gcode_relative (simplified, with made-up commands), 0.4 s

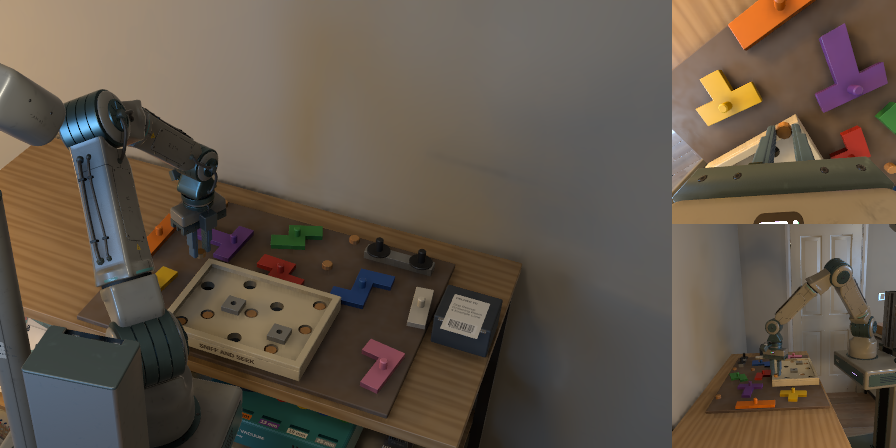R 548 80 91, 0 0 -100, 82 -57 1, 22. Base. Camera -980 -472 1363, 79 13 -59, 21 -98 6

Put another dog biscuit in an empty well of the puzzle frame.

G91 G1 X-49.8 Y-29.0 Z-10.8 A-0.2 B-0.1 C9.7 S18.4
